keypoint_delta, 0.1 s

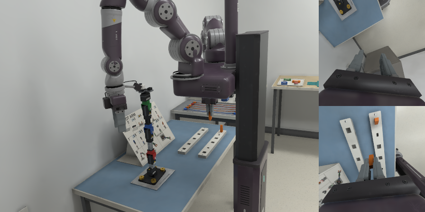R 290 573 1648, 0 100 0, 86 0 -50, 13. L -171 335 900, 0 100 1, 37 0 -93, 48. Base. Camera 762, -2 29 96, 100 8 0

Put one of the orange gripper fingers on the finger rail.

R465463480511499491488499505 L500500500500500500500500500
